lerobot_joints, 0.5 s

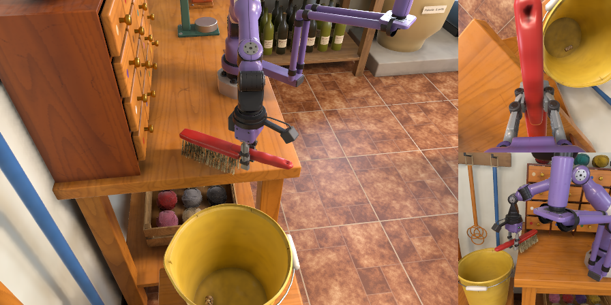R joints -39 39 80 -1 60 -61, 306 250 860, 0 1 -100, 98 19 0, 20. Camera 774 568 1426, -56 -45 -69, -62 79 -1
{"j1.pos": -39.1, "j2.pos": 39.2, "j3.pos": 80.4, "j4.pos": -0.6, "j5.pos": 60.0, "j6.pos": -61.2, "grip.pos": 24}

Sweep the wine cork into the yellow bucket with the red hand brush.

{"j1.pos": -29.9, "j2.pos": 29.2, "j3.pos": 97.1, "j4.pos": 0.6, "j5.pos": 53.7, "j6.pos": -38.6, "grip.pos": 0}
